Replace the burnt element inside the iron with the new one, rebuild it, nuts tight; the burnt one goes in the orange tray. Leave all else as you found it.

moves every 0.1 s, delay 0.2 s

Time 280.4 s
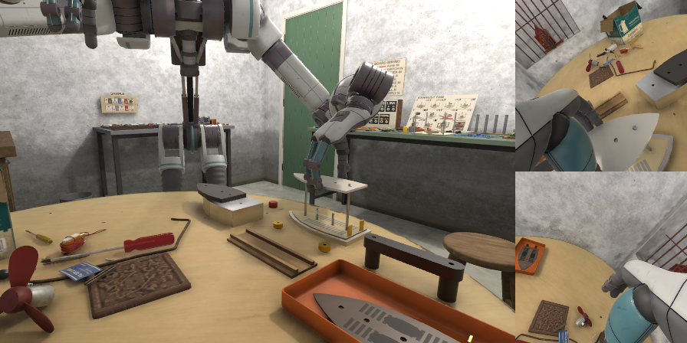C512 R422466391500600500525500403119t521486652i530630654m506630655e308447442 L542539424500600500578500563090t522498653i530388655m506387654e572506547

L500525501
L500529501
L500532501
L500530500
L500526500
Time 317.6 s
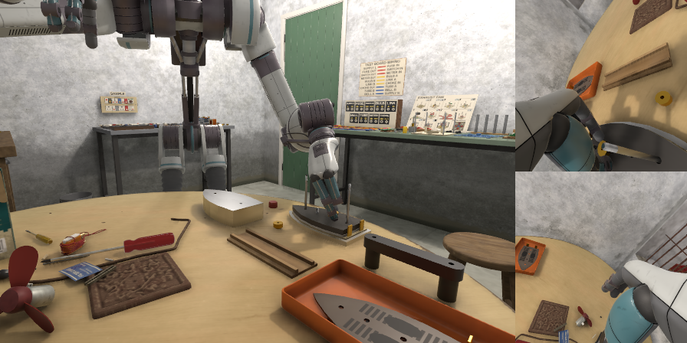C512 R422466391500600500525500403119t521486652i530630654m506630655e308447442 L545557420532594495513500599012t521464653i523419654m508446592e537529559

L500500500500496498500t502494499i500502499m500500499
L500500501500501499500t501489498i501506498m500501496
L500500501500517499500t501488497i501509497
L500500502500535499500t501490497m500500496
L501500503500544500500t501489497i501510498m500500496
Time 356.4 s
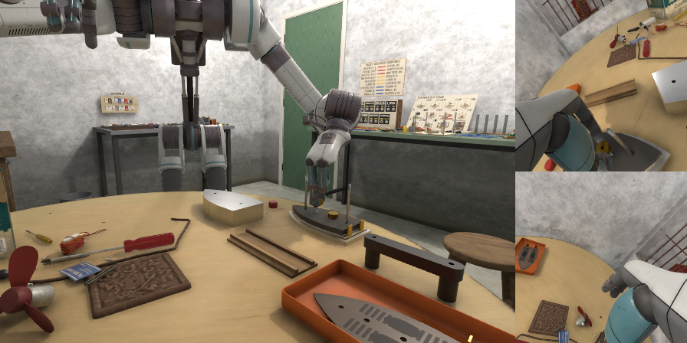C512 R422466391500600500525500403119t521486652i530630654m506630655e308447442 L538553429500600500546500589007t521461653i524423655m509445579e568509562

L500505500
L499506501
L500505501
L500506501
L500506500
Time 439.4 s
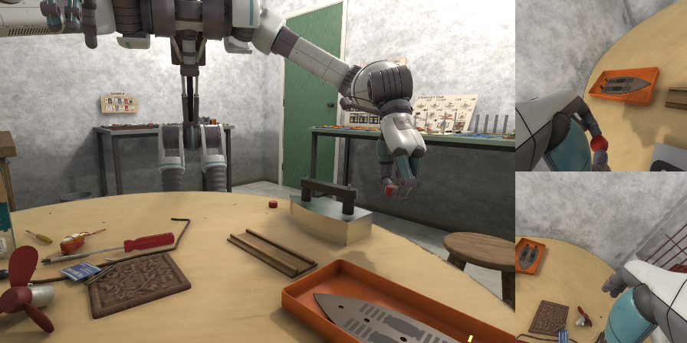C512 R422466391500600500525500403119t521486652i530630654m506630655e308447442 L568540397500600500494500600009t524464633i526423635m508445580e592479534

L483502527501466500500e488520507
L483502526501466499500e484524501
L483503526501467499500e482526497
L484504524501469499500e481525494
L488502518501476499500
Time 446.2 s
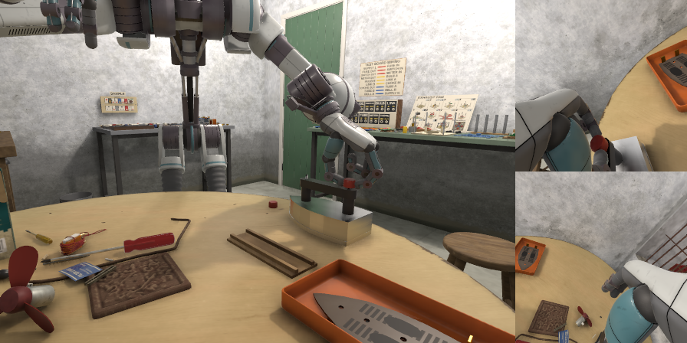C512 R422466391500600500525500403119t521486652i530630654m506630655e308447442 L552542414500600500415500553010t524464633i526423635m508445579e576499534

L499502500
L500502500t502494498
L500503501500500500500
L500503501499500499500
L499503500
hold
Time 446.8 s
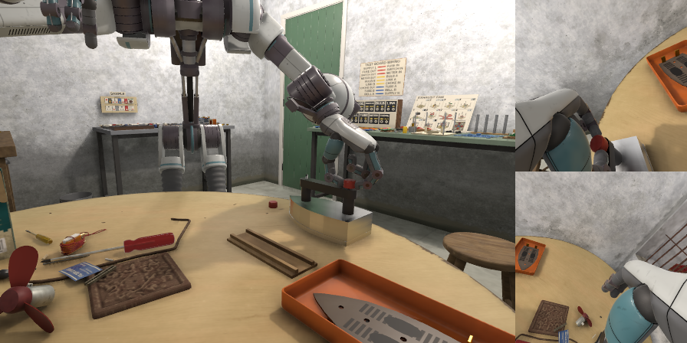C512 R422466391500600500525500403119t521486652i530630654m506630655e308447442 L552543414501600499415501553010t524464633i526424635m508445579e576500534

L500502500500500500500
hold
L500500500
hold
hold
hold
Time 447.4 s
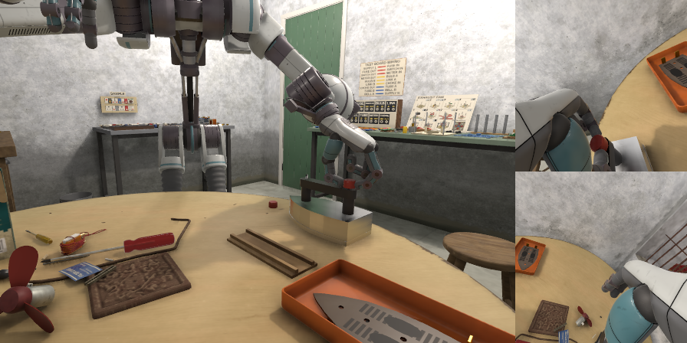C512 R422466391500600500525500403119t521486652i530630654m506630655e308447442 L552543414501600498415502553010t524464633i526424635m508445579e576500535

hold
L500501498501524500500
L500501497502548501500
L501501499501554501500e539453528
L501501499500551502500
L500501499500546502500
L500500499500539502500
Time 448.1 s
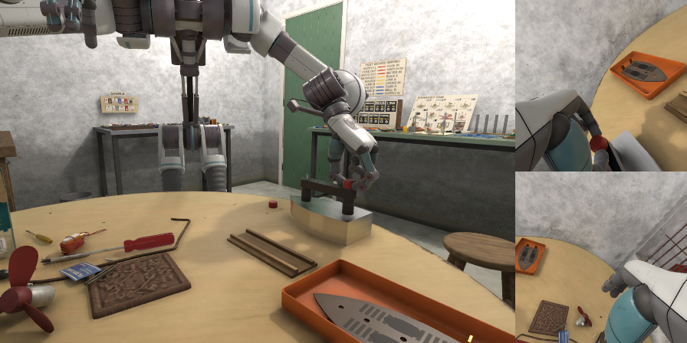C512 R422466391500600500525500403119t521486652i530630654m506630655e308447442 L552543413502600501455500589010t525464633i526424635m508445579e588487542

L500500499499535502500
L500501499499534502500
L500500499500534501500e508481488
L499500499500533501500
L499501499500532501500
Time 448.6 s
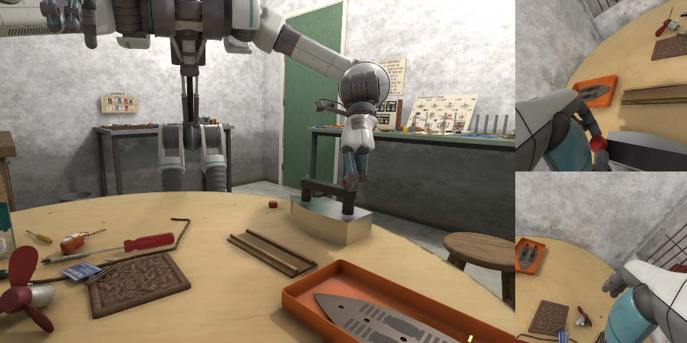C512 R422466391500600500525500403119t521486652i530630654m506630655e308447442 L552543412501600500527500596010t525464633i526423635m508445579e597472544

L499501499501534501500
L499501499501537501500
L499501500501538501500
L499500500501543500500e488507461
L498501500501550499500
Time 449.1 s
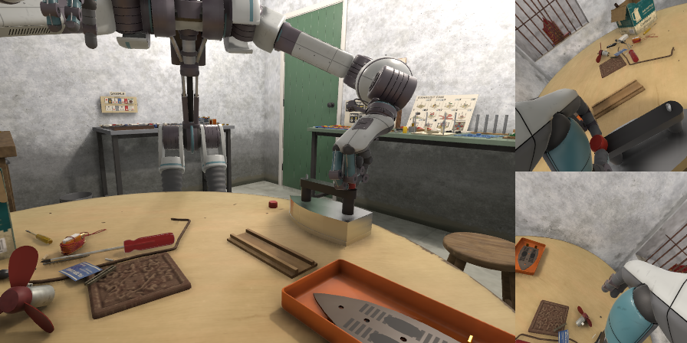C512 R422466391500600500525500403119t521486652i530630654m506630655e308447442 L551543412500600499579500561010t525464633i526423635m508445579e596470534

L499500500501542500500t500497499i500503499
L499500500502522500500t501500500i500501500
L500500500501508499500t500501500i500499500
L500500500500503499500
L501500500501490499500t500501500i500499500
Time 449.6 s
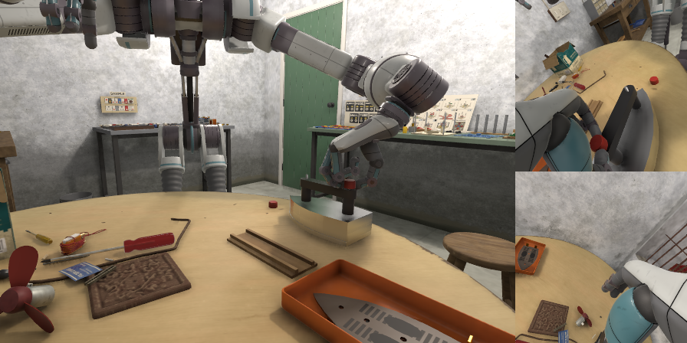C512 R422466391499600500525500403119t521486652i530630654m506630655e308447442 L550543412499600499600501495010t525464634i526423635m508445579e590473516

L502501500501469499500t500501500i500499500e512495529
L502500500500456500500t499506501i499494500m500500501
L503499501499454500500t499507501i499492500m500501506
L502499502498456500500t499504499i499493499m500500507
L501498501498459500500t499499499i499498500m500500507
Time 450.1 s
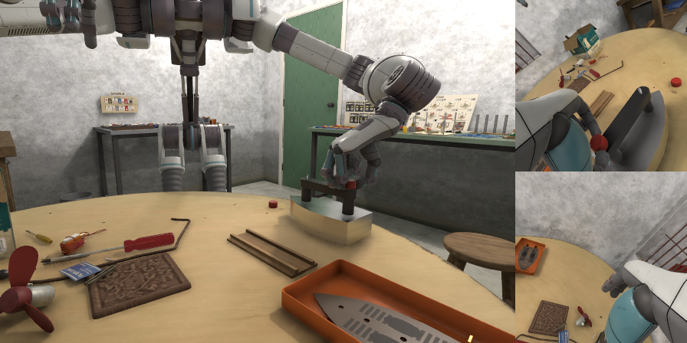C512 R422466391500600500525500403119t521486652i530630654m506630655e308447442 L551543412501600501595499531015t526467634i526420635m508445579e593472524

L500499500498462501500m500500507e505499530
L500499500498464501500i500501501m500501506e496516528
L500500502499464500500t500499500m500501505e487532527
L500499502499463499500e479542524
L501499502499461499500m500500501e477540517
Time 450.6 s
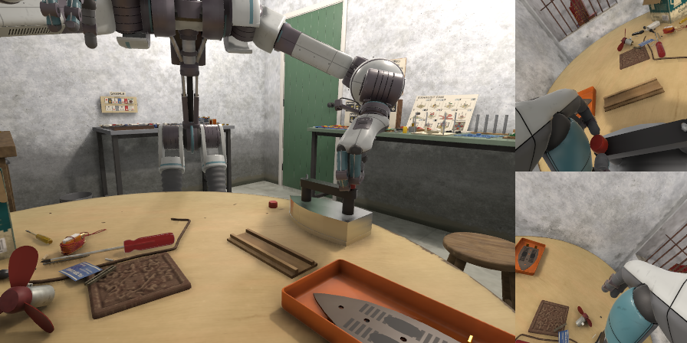C512 R421466391500600500525500403119t521486652i530630654m506630655e308447442 L552543412500600501549499587019t524470633i525415635m508446590e596472541

L501499501499459499500
L500499501499457498500
L499499501500453498500
L499499501500450498500t500498500i500503500
L499498501500449498500t500494500i501506500
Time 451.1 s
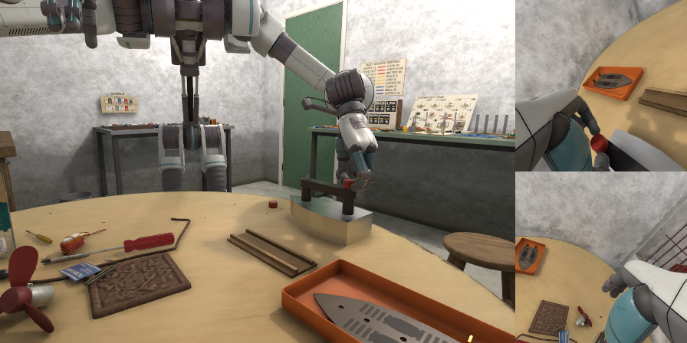C512 R422466391500600500525500403119t521486652i530630654m506630655e308447442 L552542413499600501477499597018t524469634i525415636m508446593e585492548

L498499501500455498500t500491500i501509500e459534468
L498499500501474498500t500490500i501506500
L500499500501491498500t500503499i500501499
Lt501502498i500503498m500500499
Lt502500497i501505497m500500496
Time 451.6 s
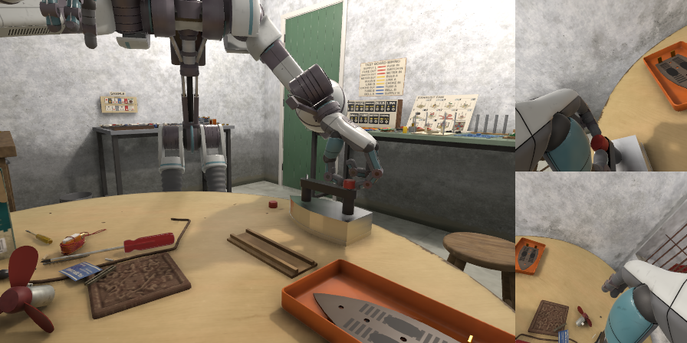C512 R421466391500600500525500403119t521486652i530630654m506630655e308447442 L551542414499600500415499553010t523463634i526421636m508446593e565510537

Lt501496498i501506498
L499499500500501499500i501505498m500500496
L500499499500518500500t500494499i501506498m500500496
L501500498500541500500i501507498m500500496
L501500499500553500500m500500496e548456532
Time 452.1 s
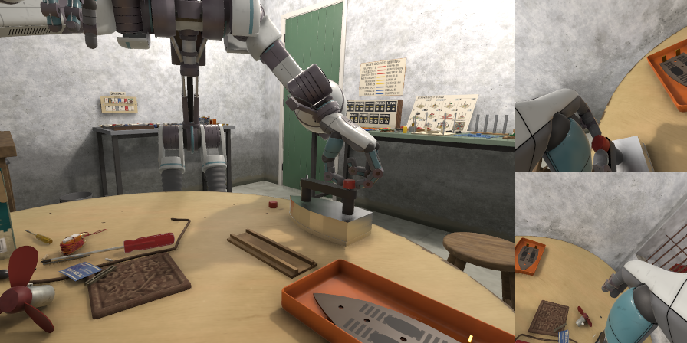C512 R422466391500600500525500403119t521486652i530630654m506630655e308447442 L552542414500600500415500552010t525465633i526422635m508446589e565510536

L501500498499555501500m500500496
L500500498499551502500m500500496
L500499498499544502500m500500496
L500500498500540502500
L500500498500538502500m500499498
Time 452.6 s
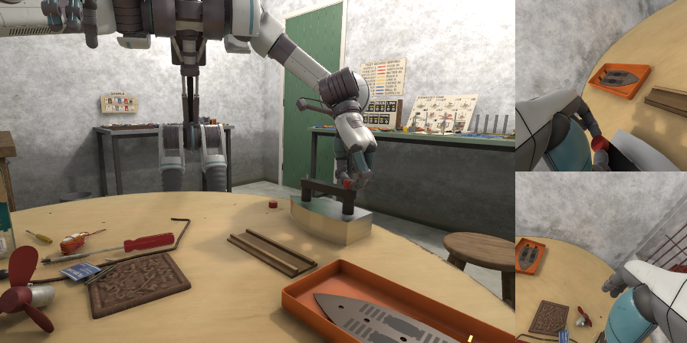C512 R422466391500600500525500403119t521486652i530630654m506630655e308447442 L552542413502600501486500599010t524464633i526422636m508446582e586490547

L499499498500537502500
L499499498500536502500e507486482
L499500498500536502500
L499500498500538501500
L498499498501541501500
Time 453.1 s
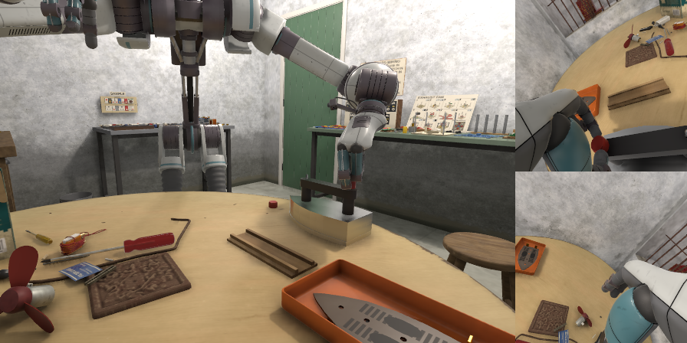C512 R422466391499600500525500403119t521486652i530630654m506630655e308447442 L552542412501600500554499584010t524464633i526423636m508445579e594477542

L498500498501544501500
L498500499501550501500
L497499499501548500500t500496498i501504498
L498499499501530500500t500499500i500501500
L499499499502511500500t500501500i500499500
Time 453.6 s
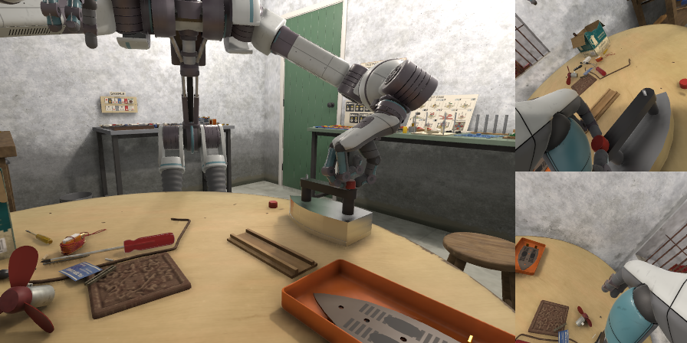C512 R422466391499600500525500403119t521486652i530630654m506630655e308447442 L551542412500600499598500520010t525464633i526423636m508445579e589480523

L500499500502503499500
L500500500501495499500t500501500i500499500
L501501500500473500500t500501500e510498526
L502501501500455500500t500505500i500496499
L503499502499452500500t499507501i499494499m500501505
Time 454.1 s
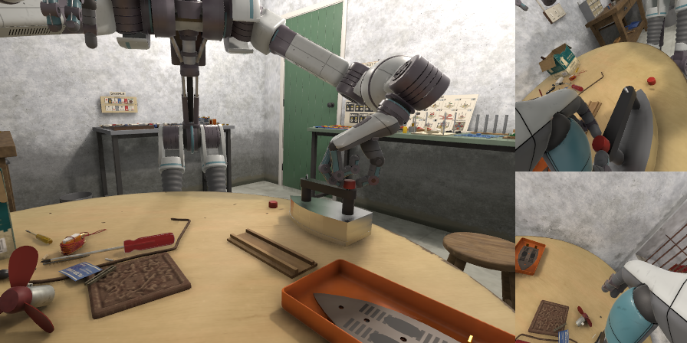C512 R422466391500600500525500403119t521486652i530630654m506630655e308447442 L550542411500600500600500495013t525466634i526421636m508445579e586480515

L502499503499455500500t499504499i499494499m500500507
L501499502498457500500t499499500i499497500m500500507
L500500501498459501500t500497499m500500508e501507536
L499500501498461501500m500500507e486529532
L499500502499460500500m500500505e470549529
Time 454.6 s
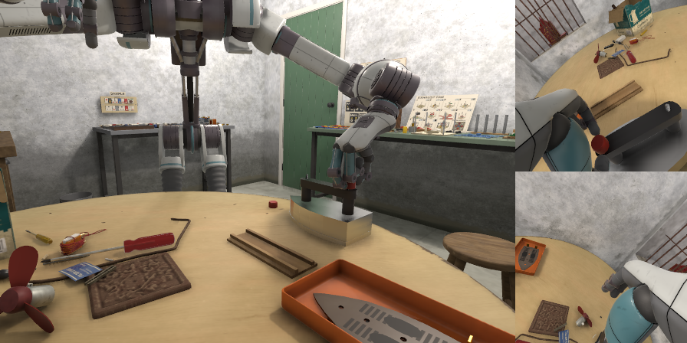C512 R422466391500600500525500403119t521486652i530630654m506630655e308447442 L552542412501600501571498570021t524471633i525415635m508445585e593477537

L501500503499458499500e462554523
L502500503499456498500m500500501
L501501502500453498500
L500500501500449498500
L499500501500445498500t500497500i500503500
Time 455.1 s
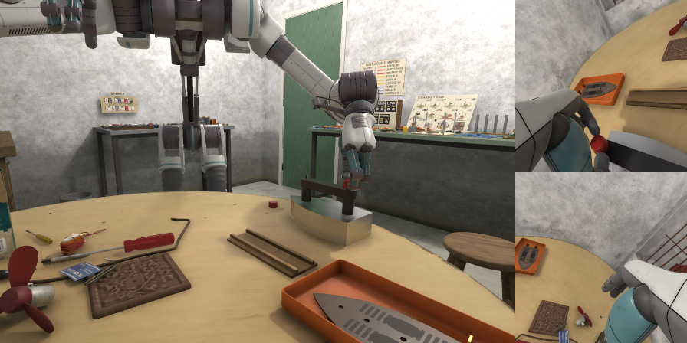C512 R422466391500600500525500403119t521486652i530630654m506630655e308447442 L552542413499600500502500600019t524469633i525414635m508446592e579498550

L498500502500442498500t500494500i501507500
L498499501500451498500t500491500i501510500
L498499500501473497500t500491500i501505500
L499500500502491498500t500503500i500500499
L500500501501497499500t502501499i501502498m500500498
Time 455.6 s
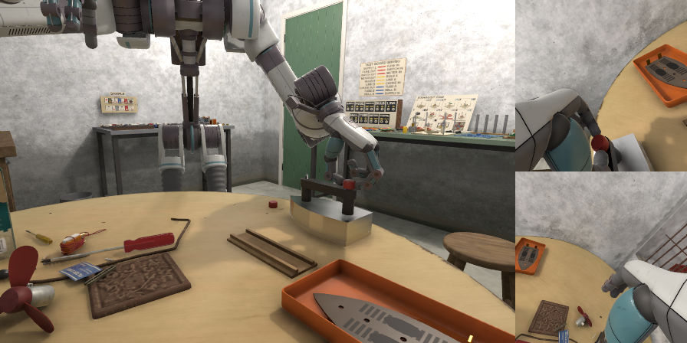C512 R421466391500600500525500403119t521486652i530630654m506630655e308447442 L552542414498600499419499558011t524464633i526420636m508446593e553520540

L501500500501509499500t502499498i501506497m500501496
L501501499501534499500
L500500499500552500500t500495498i501507498m500500496e555466535
L501499500499557501500t500495498m500500496
L501500500499555502500i501507498m500500496
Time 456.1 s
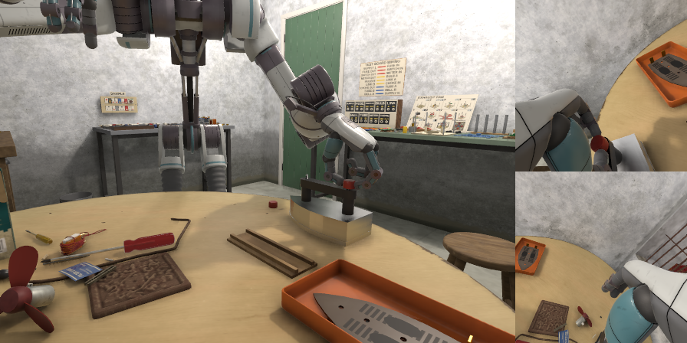C512 R421466391500600500525500403119t521486652i530630654m506630655e308447442 L552542413501600501427500569010t525464633i526422635m508446589e556518541

L500499499499549502500m500500496
L500499499499544502500m500500496
L500499499500542502500m500500496e530463492
L500499499500541502500m500500496
L500499499500540502500
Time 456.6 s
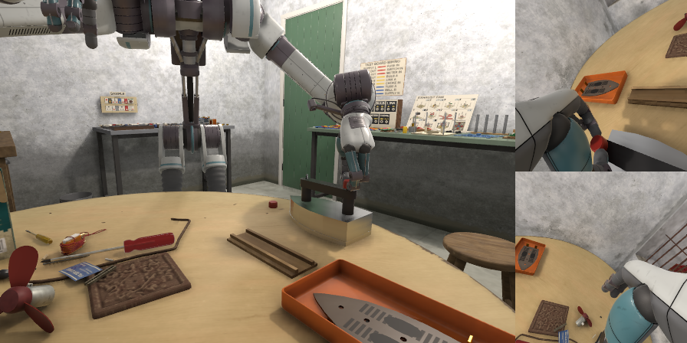C512 R422466391500600500525500403119t521486652i530630654m506630655e308447442 L552542413502600500515499599010t525464632i526422635m509446583e582496549

L499500499500540502500m500499498
L499499499501542502500
L499499499501544501500
L498499499501548501500
L498499499501553501500
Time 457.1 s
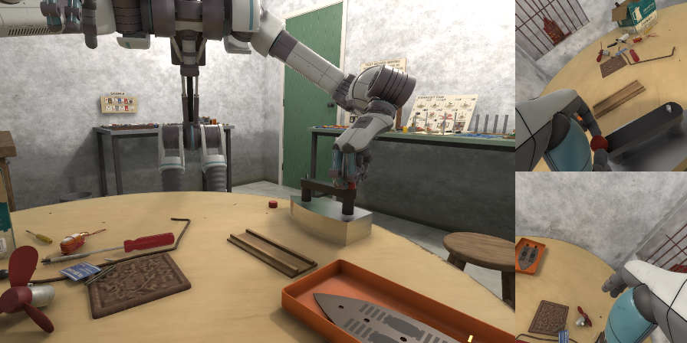C512 R422466391499600500525500403119t521486652i530630654m506630655e308447442 L551542412501600499579500561010t525464632i526422636m509445579e587487536

L498499499501539501500
L499498499502517500500
hold
hold
L500499500500500500500
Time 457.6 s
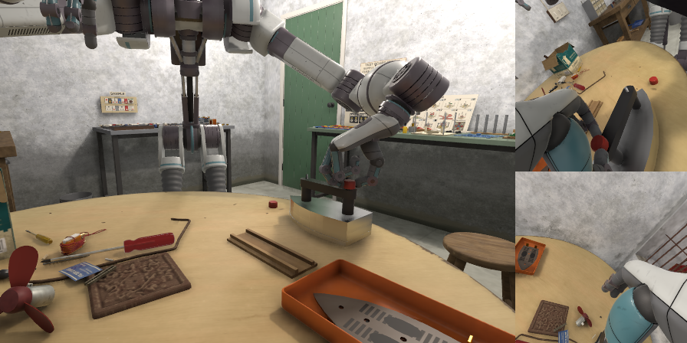C512 R422466391499600500525500403119t521486652i530630654m506630655e308447442 L551542412499600499600501495010t525464632i526422636m509445579e582485517

hold
Lt499497500i501505498m500499500
L500499500500502500500t500499500i500501500m500499500
L500499500500503500500t500501500i500499500m500501500
L500500500500503500500m500501500
L500500500501495500500t500501499i500499499
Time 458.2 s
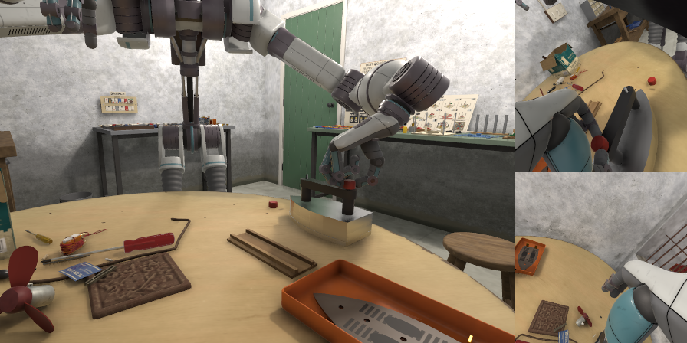C512 R422466391500600500525500403119t521486652i530630654m506630655e308447442 L551542412500600499600500494011t525464633i526422636m508444579e582485516

L501501500501472499500t500501499
L502501501500453499500t500504500i500496499
L502500503499449500500t499506501i499493500m500500505
L502499502498452500500t499505501i499494500m500501508
L501499501498455500500t499501501i499498500m500500511
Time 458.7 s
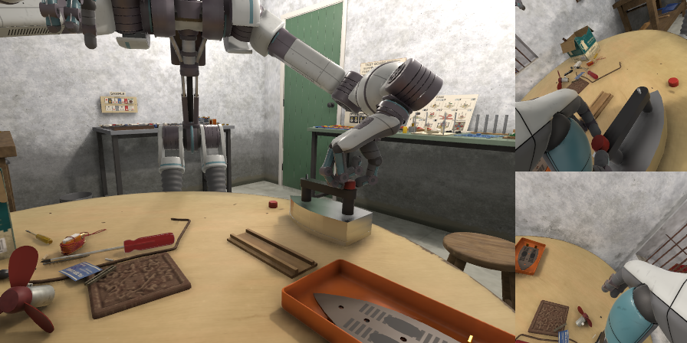C512 R422466391500600500525500403119t521486652i530630654m506630655e308447442 L551542411501600501596499529014t525467632i526419635m509445579e585487525

L499500500498457500500t499498500e494515537
L499500501498458500500i500501500m500499506e471542531
L500501502499457500500m500500503e457554525
L501501503499455499500e458546517
L501499502499454498500
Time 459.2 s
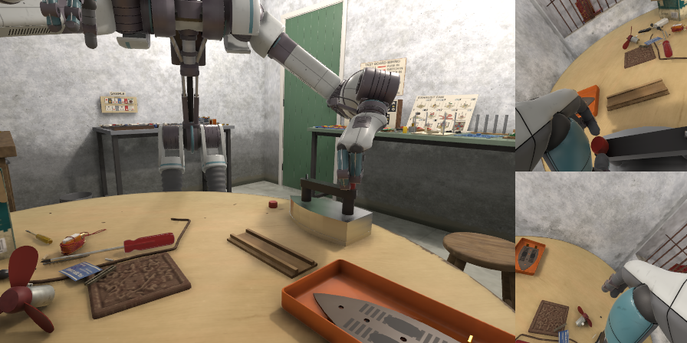C512 R422466391500600500525500403119t521486652i530630654m506630655e308447442 L551542412500600501543499590019t524470633i525414635m509446591e582495545

L500500502500450498500
L500501502500446498500t500499500i500502500
L499500502500443498500t500496500i501506500
L498499501501444498500t500492500i501509500
L498499501501463498500t500490500i501505500
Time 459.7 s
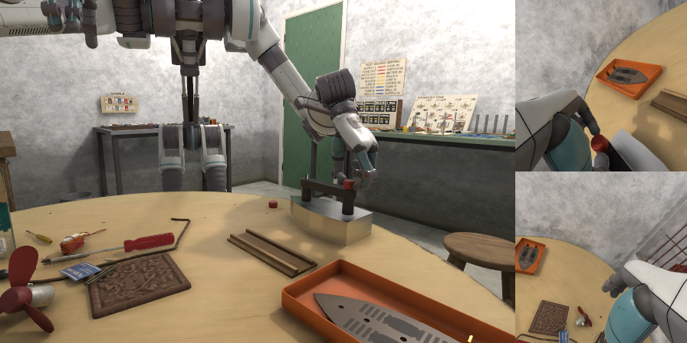C512 R422466391500600500525500403119t521486652i530630654m506630655e308447442 L552542413498600500455499589018t524469633i525415636m509446592e558517548

L498500500501485497500t500496500i500501499
L500500501501496498500t501502499i501503498m500500499
L501500501501502499500t502501498i501506497m500500496
L501501499501523499500t501500498
L501501498500546500500i500504498m500500496
